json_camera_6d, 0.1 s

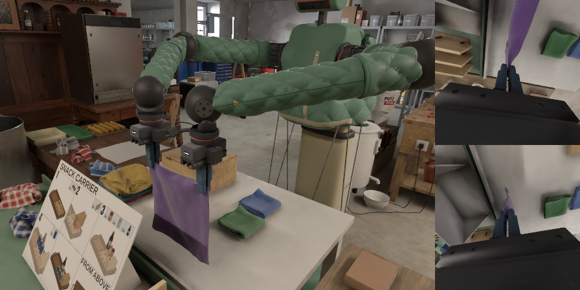R -188 53 852, -2 94 34, 67 -24 70, 6. L -33 105 722, -2 94 35, 67 -24 70, 6. Camera 616, 2 -94 -35
{"right": {"position": [-0.188, 0.053, 0.852], "rotation": [-0.739, -0.245, 0.628, 0.674, -0.241, 0.699], "gripper": 0.006}, "left": {"position": [-0.033, 0.105, 0.722], "rotation": [-0.741, -0.246, 0.625, 0.672, -0.245, 0.699], "gripper": 0.006}}

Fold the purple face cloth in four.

{"right": {"position": [-0.188, 0.053, 0.852], "rotation": [-0.738, -0.245, 0.629, 0.674, -0.241, 0.698], "gripper": 0.007}, "left": {"position": [-0.034, 0.105, 0.723], "rotation": [-0.741, -0.244, 0.626, 0.672, -0.245, 0.699], "gripper": 0.007}}
